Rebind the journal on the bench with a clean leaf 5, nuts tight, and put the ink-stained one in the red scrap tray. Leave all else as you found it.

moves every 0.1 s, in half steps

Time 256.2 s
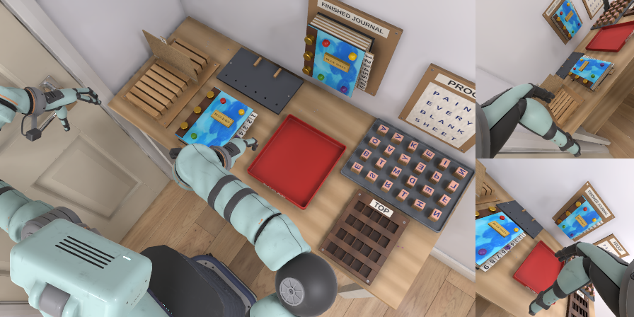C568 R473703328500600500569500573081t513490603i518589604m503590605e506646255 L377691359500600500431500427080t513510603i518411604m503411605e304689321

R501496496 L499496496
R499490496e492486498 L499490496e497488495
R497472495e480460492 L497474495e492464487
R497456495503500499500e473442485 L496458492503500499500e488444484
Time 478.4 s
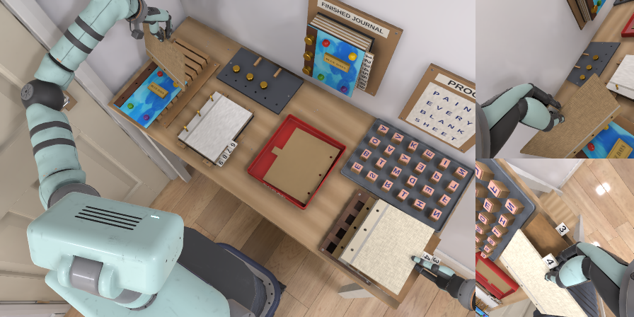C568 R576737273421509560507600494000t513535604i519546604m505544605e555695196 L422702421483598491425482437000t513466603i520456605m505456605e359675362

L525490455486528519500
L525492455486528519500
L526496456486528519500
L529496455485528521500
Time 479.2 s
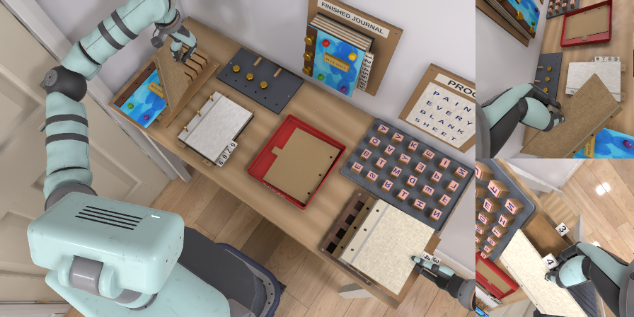C568 R576737273421509560507600494000t513535604i519546604m505544605e555695196 L434701402449585489417448478000t513466603i520456605m505456605e375671367

L536508451498526527500
L539512449500526525500
L540516447500526525500
L540520447500524525500
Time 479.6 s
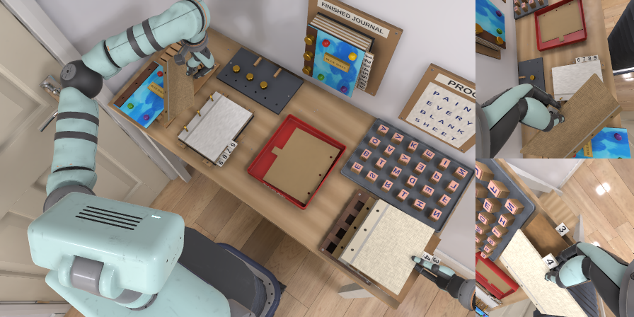C568 R576737273421509560507600494000t513535604i519546604m505544605e555695196 L443704391432573501427432494000t513466603i520456605m505456605e386669368

L540524447500524525500
Rt503537476m498479485 L539526449500526525500
L536526451499526525500
L534528452499526525500t506463475i494522487
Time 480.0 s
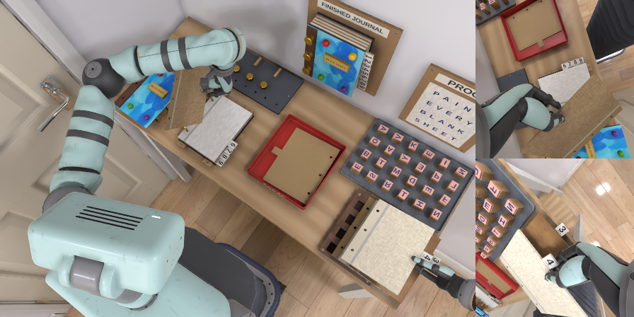C568 R576738273421509560507600494000t513535604i519546604m505544605e555695196 L452710381420558516442419507000t513466603i520456605m505456605e400668368

L531530455500526525500e565498487
L527530460501526523500e566490483
L524528464502528521500e558496483
L522528463503530518500
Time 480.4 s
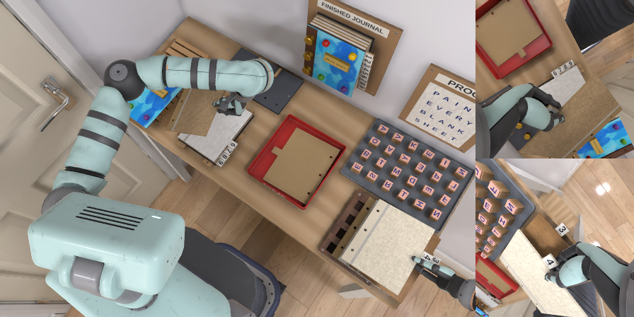C568 R576738273421509560507600494000t513535604i519546604m505544605e555695196 L458717373416543534460410517000t513466603i520456605m505456605e413667364

L520530464505532516500
L513534471505532516500e541510483
L510540476504530514500
L505546485503522509500
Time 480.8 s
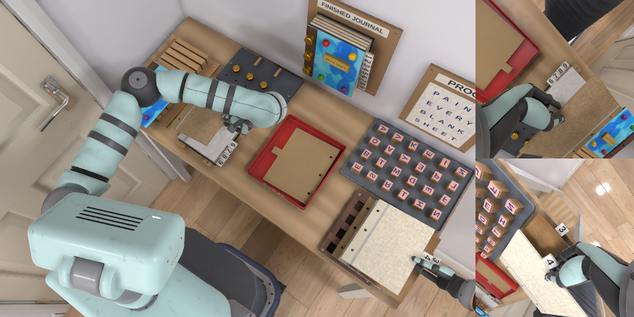C568 R576737273421509560507600495000t513535604i519546604m505544605e555695196 L462726367422532554476405521000t513466603i520456605m505456605e422670361

L498550493503512505500
L496530499
hold
L496498499
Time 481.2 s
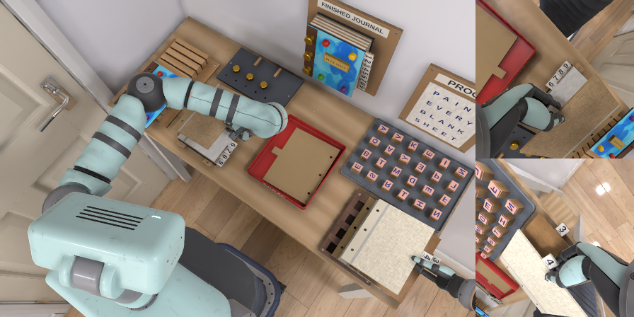C568 R576737273421509560507600494000t513535604i519546604m505544605e555695196 L462731367424530557478405521000t513466603i520456605m505456605e423675361

L496498499500500500500
hold
L496508499502500501500
L494518500504500501500
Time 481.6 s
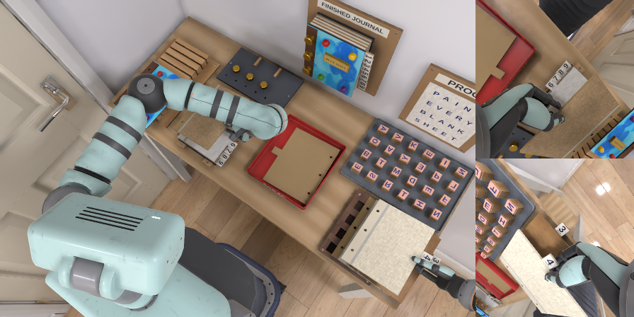C568 R576737273421509560507600495000t513535604i519546604m505544605e555695196 L462733367423529557478404520000t513466603i520456605m505456605e424676361

L494516500
L494510500502500501500
L494504498
hold
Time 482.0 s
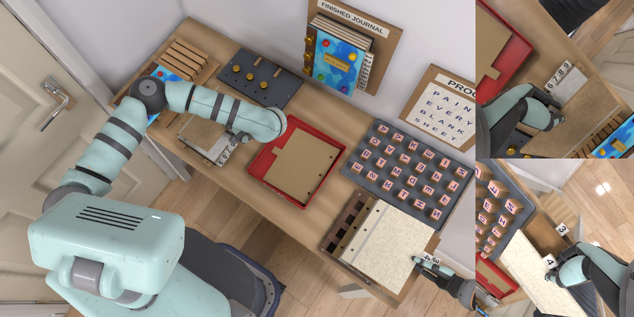C568 R576737273421509560507600495000t513535604i519546604m505544605e555695196 L461735367423528558479404519000t513466603i520456605m505456605e424678361

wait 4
L496498501
Rt502537475i497483491
hold
hold
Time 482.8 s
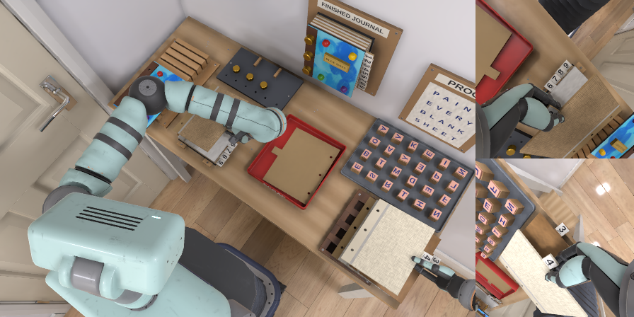C568 R576737273421509560507600495000t513535604i519546604m505544605e555695196 L461736367423528558479404519000t513466603i520456605m505456605e423678361

L498500499502498501500
L498504499
L498508499t506464476
L498510499
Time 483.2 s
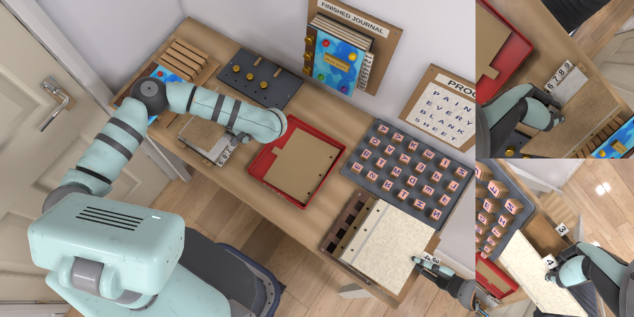C568 R576738273421509560507600495000t512535604i519546604m505544605e555695196 L461737367423528557479404518000t513466603i520456605m505456605e424679361

L497508497
L497506497
L499504497
L501502496
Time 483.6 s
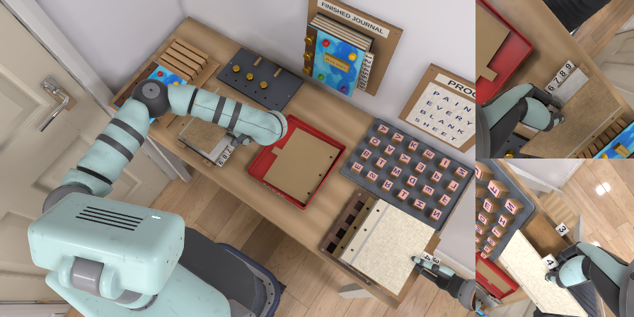C568 R576737273421509560507600495000t512535604i519546604m505544605e555695196 L462739367423527557479404518000t513466603i520456605m505456605e424681360

L503500497
L501498496
L499500497501500498500
L496502499
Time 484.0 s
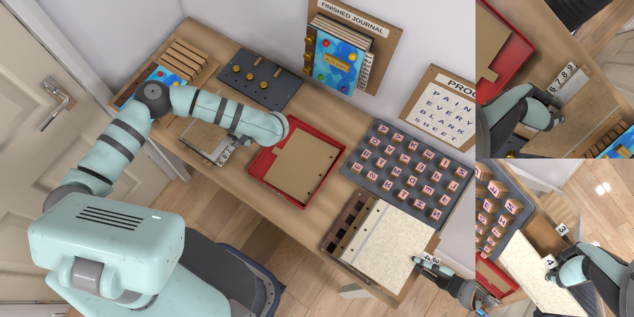C568 R576738273421509560507600494000t512535604i519546604m505544605e555695196 L462740367423528557479404518000t513466603i520456605m505456605e425681360

L496504501
L496504501
L496502499
hold
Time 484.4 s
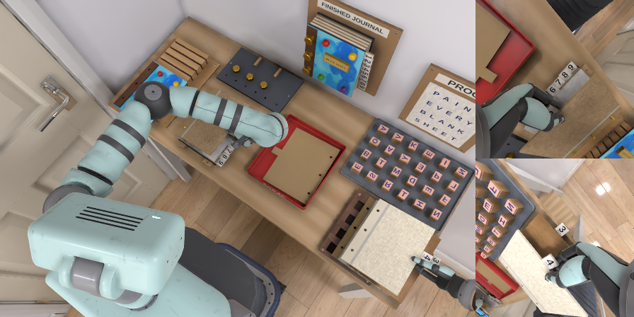C568 R576738273421509560507600495000t512535604i519546604m505544605e555695196 L462741367423528557478404518000t513466603i520456605m505456605e425682360

hold
hold
L496500499
L496504501
L496506501499500497500
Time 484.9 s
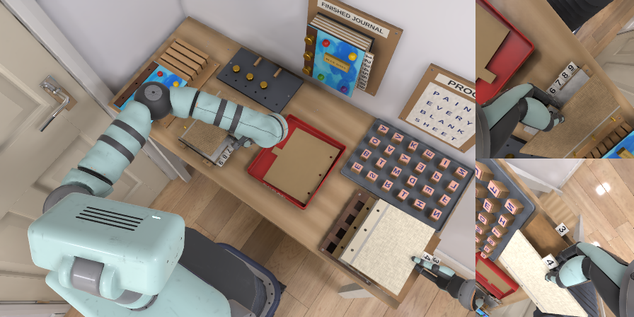C568 R576738273421509560507600495000t512535604i519546604m505544605e555695196 L462742367423528557478404518000t513466603i520456605m505456605e425683360

L496506501497500497500e493520502
L496506501497500497500
L496506501497500495500t504471485i495517491m498516490
L496498501493500487500t501490496i498506497m499506497
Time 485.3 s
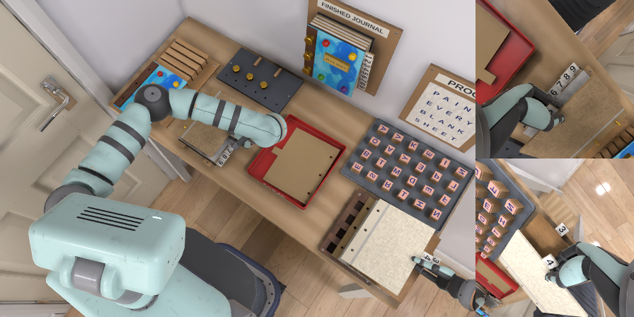C568 R576738273421509560507600495000t512535604i519546604m505544605e555695196 L462744367424531556476405520000t513466603i520456605m505456605e423686361

L495488503490500480500t500501500i500499500m500499500
L496486507485500474500t500501500m500499500
L500490508481500475500t500501500i500498500m500499500
L505496504488500486500t500502499i500498499m500498499
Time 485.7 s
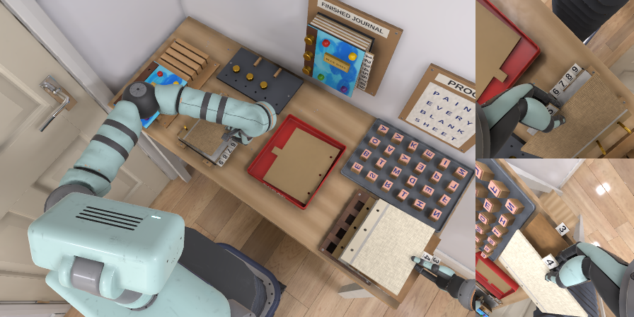C568 R576737273421509560507600495000t512535604i519546604m505544605e555695196 L462743368430547553462412528001t513468604i520454606m505454606e414688364

L511502499495500494500t500505499i500494499m500494499
L519508493491500489500t500509500i500490500m500489499
L521514492484500478500t500507501i500492500m500492500
L513522493479500473500
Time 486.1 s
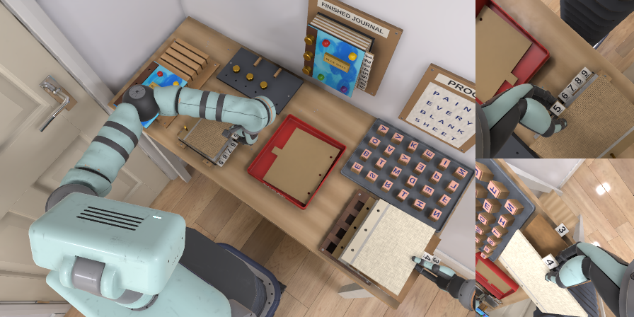C568 R576738273421508560506600495000t512535604i519546604m505544605e555695196 L467745367436561547452421537018t513476604i520445605m505445605e413692364

L504526495480500471500
L510514488484500476500
L518498483490500486500
L514494488495500494500
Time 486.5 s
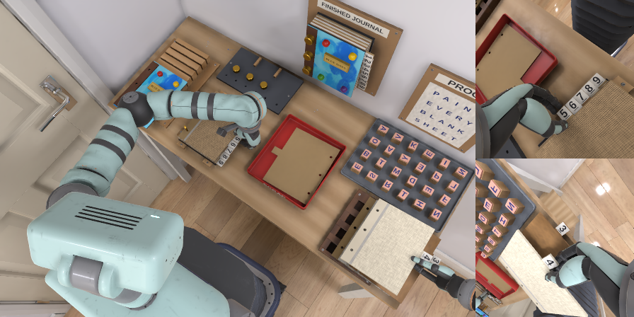C568 R575737273421509560507600494000t512535604i519546604m505544605e555695196 L470749364448576539439435545020t513477604i520444605m505444605e408698364

hold
hold
hold
L496496499
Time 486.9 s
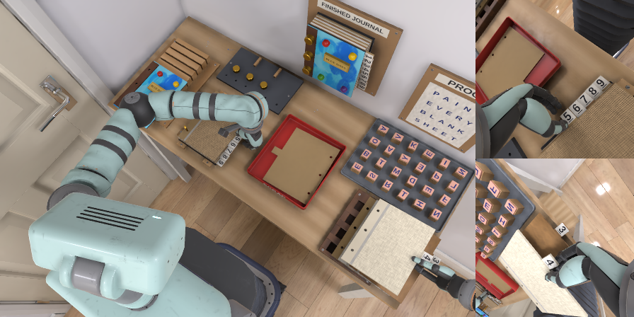C568 R576737273421509560507600495000t512535604i519546604m505544605e555695196 L471749364448576539439435546020t513477604i520444605m505444605e408698364

hold
L498474499497500495500
L498432499491500489500e484476510
L488414505487496481500
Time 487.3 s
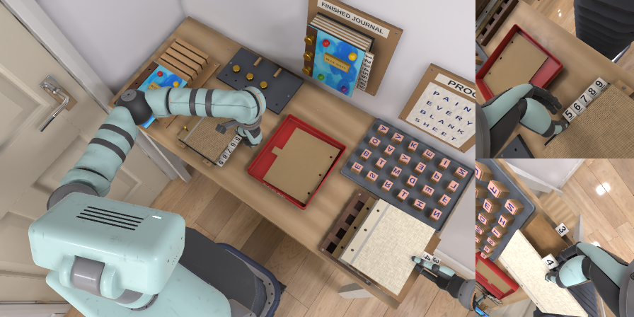C568 R576738273421508560506600495000t512535604i519546604m505544605e555695196 L471742364451579536436439548020t513477604i520444605m505444605e407695365

L469424511484488476500
L446440519485484474500
L423454526484484476500
R479490512 L408464532486484479500
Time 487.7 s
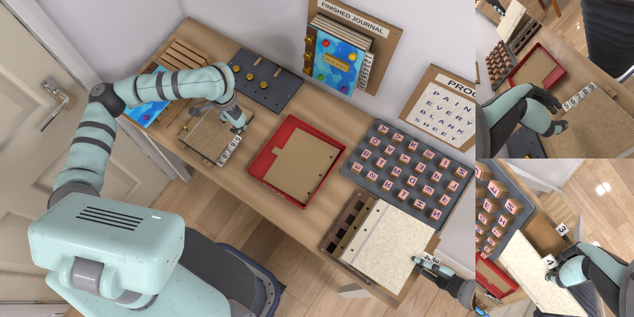C568 R576737273421508560507600495000t512535604i519546604m505544605e555695196 L461729367465591523422458546020t513477604i520444605m505444605e388691368

R449480536 L404472533488486479500
R429472553e495514496 L401478534487486481500e388502477
R423470558 L401482534487484481500
R423474560 L408488534489480482500
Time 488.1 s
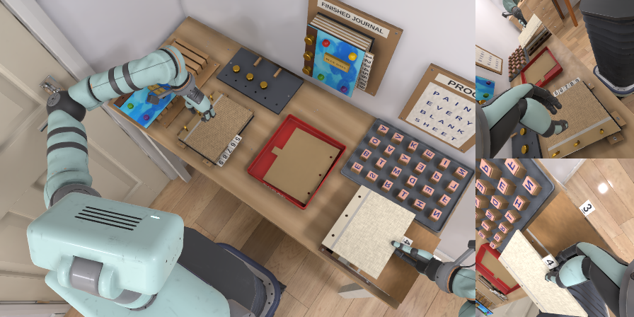C568 R562733283421509560507600494000t512535604i519546604m505544605e555697195 L440725374478597511411476540020t513477604i520444605m505444605e362691362

R423478560 L416494532492474485500
R424484562 L424496529497470489500
R424490562501500498500 L429498526500466492500
R424494562503500499500 L433500525500466492500
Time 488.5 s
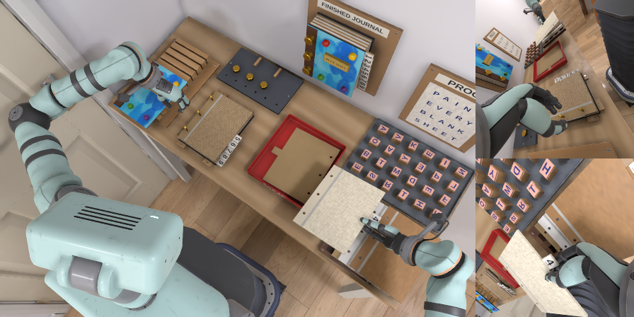C568 R546730297421510560508600494000t512535604i519546604m505544605e555702200 L424724380487599504403486519020t513477604i520444605m505444605e343686353

R424496562503500499500e502540547 L436500524500466492500
R423496564503500497500e502540555 L438500523500464494500
R425498565e502534561 L441502521500464494500e459464458
R426498563503500497500e500532567 L443504520500464492500
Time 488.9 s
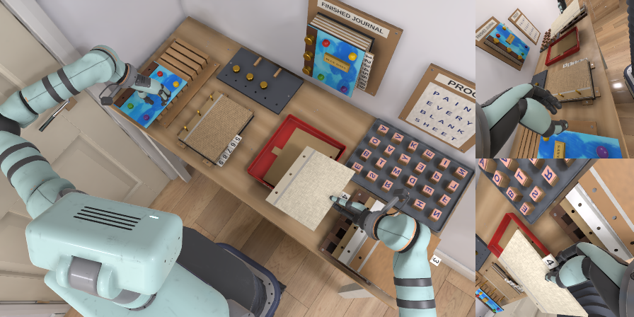C568 R529730311421510560509599496000t512535604i519546604m505544605e556709211 L410725386492600501401492492020t513477604i520444605m505444605e332677343

R426498563 L445506521500464492500
R428498563501500496500 L450508518500466494500
R427498565501500496500 L455510517500466494500
R427498565503500497500 L467508513500472494500
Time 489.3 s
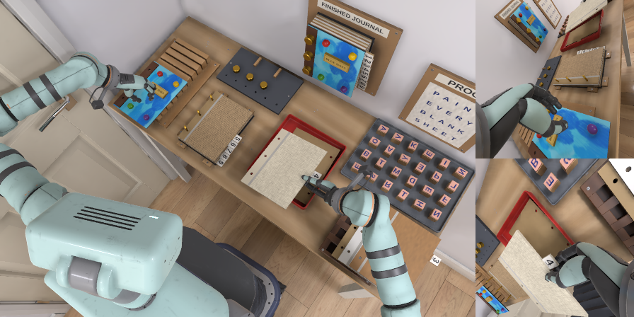C568 R512730326421511560512599497000t512535604i519546604m505544605e555715228 L400727391498600500406498466020t513477604i520444605m505444605e326672335

R426498563 L482504503
R428498563501500496500e476520585
R428498563
R428498563503500497500
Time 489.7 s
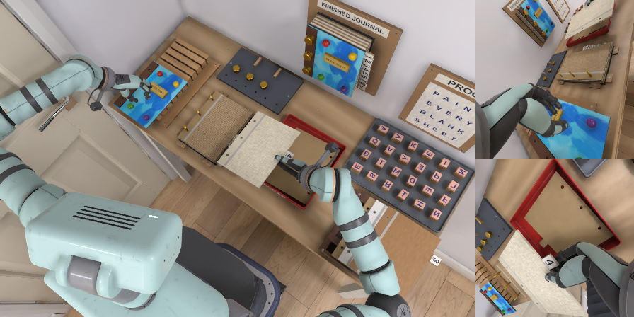C568 R498730338421512560514599499000t512535604i519545604m505544605e550719246 L398728391500600500408500461020t513477604i520444605m505444605e325673333

R428498563503500497500
R426498561503502497500
R426500561503502497500
R426504561501500496500
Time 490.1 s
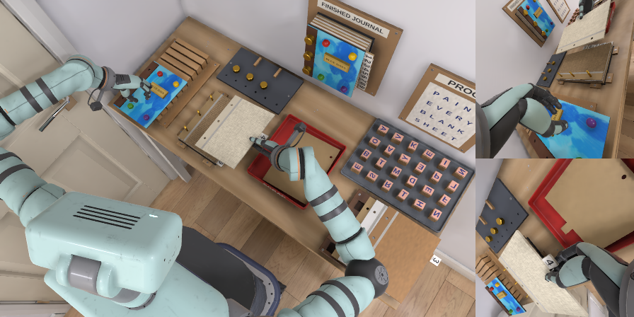C568 R479730354421512560516599501000t512535604i519545604m505544605e541719264 L398728391500600500408500461020t513477604i520444605m505444605e325673333

R427512559e440506569
R434518550
R443522541
R463518526
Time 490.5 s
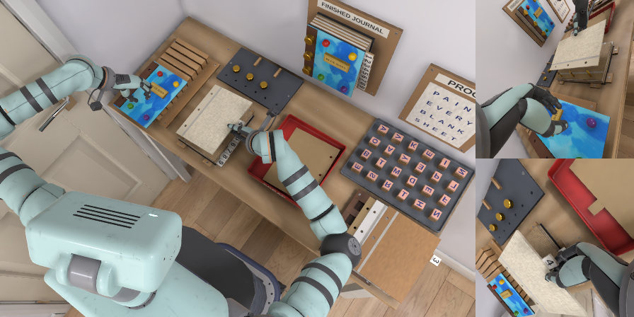C568 R464734366421513560517599501000t512535604i519545604m505544605e529720276 L398728392500600500408500461020t513477604i520444605m505444605e325673333

hold
R499500497
Rt504537475
R501498498
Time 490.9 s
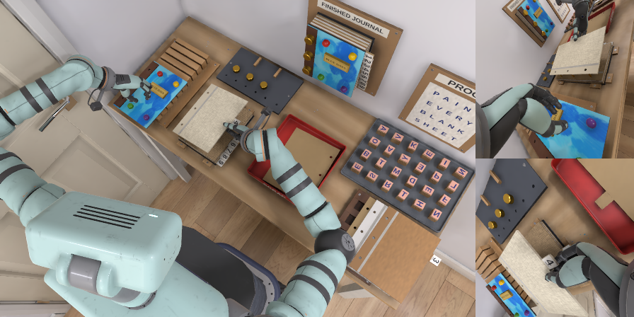C568 R462735368421513560517598501000t512535604i519545604m505544605e527721278 L398728391500600500408500461020t513477604i520444605m505444605e325673333

L499496497
hold
L502494494
hold
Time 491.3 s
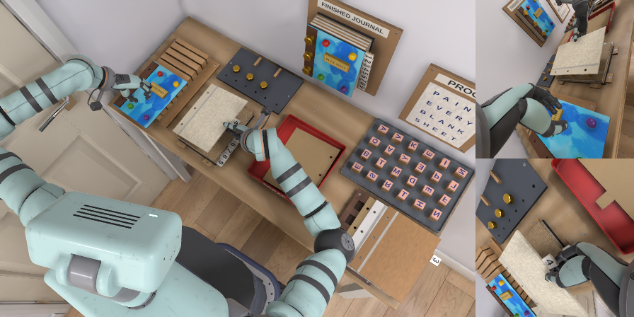C568 R462736368421514560517598501000t512535604i519546604m505544605e527721278 L398728391500600500408500461020t513477604i520444605m505444605e325673333

hold
hold
hold
R503502497
R503506497501502503500
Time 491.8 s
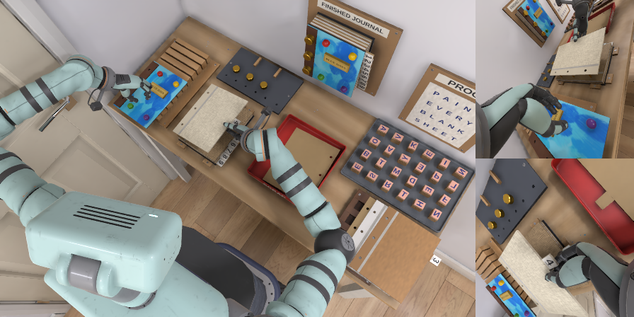C568 R462736368421514560518598501000t512535604i519546604m505544605e527721278 L398728391500600500408500461020t513477604i520444605m505444605e325673333

R503508497
R501508496
R501508496
R501508496
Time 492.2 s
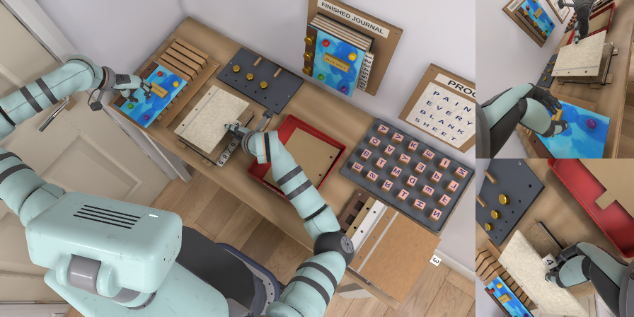C568 R463738368422512561516599501000t512535604i519546604m505544605e527722276 L398728391500600500408500461020t513477604i520444605m505444605e325673333

R504504495
R504500495
R504498493
R504498493
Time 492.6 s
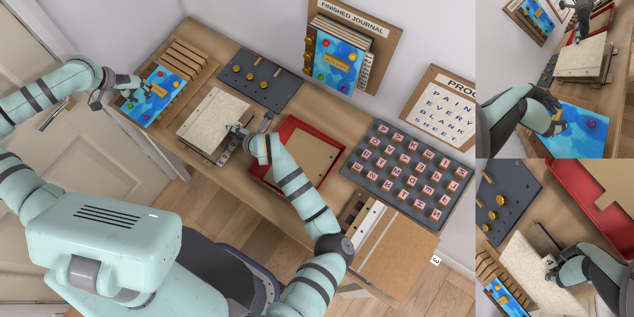C568 R463740367422512561516599501000t512535604i519546604m505544605e527723276 L398728391500600500408500461020t513477604i520444605m505444605e325673333

R501500496
R501502498
R501504498
R499504497
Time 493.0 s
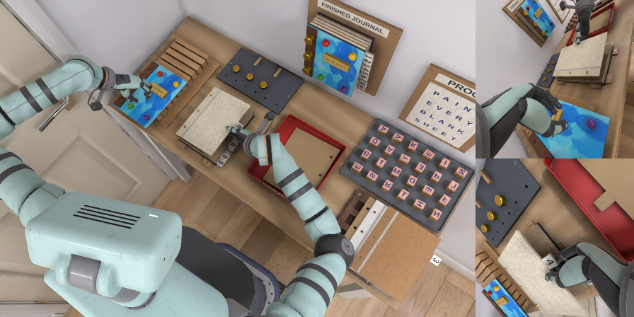C568 R463741367422513561516599501000t512535604i519546604m505544605e527723275 L398728391500600500408500461020t513477604i520444605m505444605e325673333

hold
R501498498
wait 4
R501496496
R504496495
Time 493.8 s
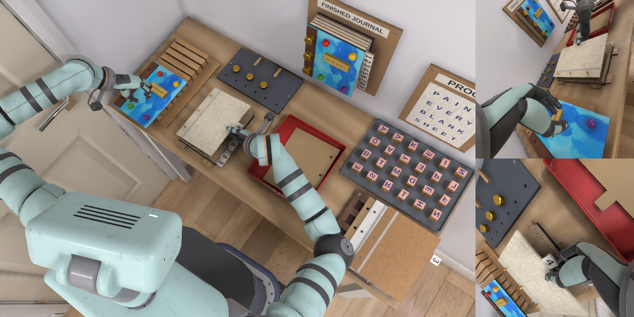C568 R463741367422513561517599501000t512535604i519546604m505544605e527724275 L398728391500600500408500461020t513477604i520444605m505444605e325673333

hold
hold
hold
R501500496499500497500
